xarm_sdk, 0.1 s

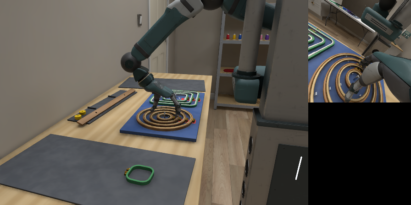R 3 454 51, 18 -3 -98, -5 -100 2, 91, tips 15 -8 122, 21 97 126, 3 99 126. Base. Camera -848 259 400, 91 26 -34, 27 -96 0
arm.set_servo_cartesian([2.6, 454.0, 50.7, 178.7, -10.6, -2.8])
arm.set_gripper_position(808)
arm.move_thumb(15.3, -8.5, 121.9)
arm.move_index(21.1, 97.0, 125.6)
arm.move_middle(2.9, 98.6, 125.9)
base.move(0.0, 0.0, 0.0)

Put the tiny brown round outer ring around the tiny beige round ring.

arm.set_servo_cartesian([2.5, 453.6, 54.4, 179.5, -7.1, 1.0])
arm.set_gripper_position(630)
arm.move_thumb(15.3, 3.5, 124.9)
arm.move_index(21.1, 86.0, 125.7)
arm.move_middle(3.9, 87.6, 125.9)
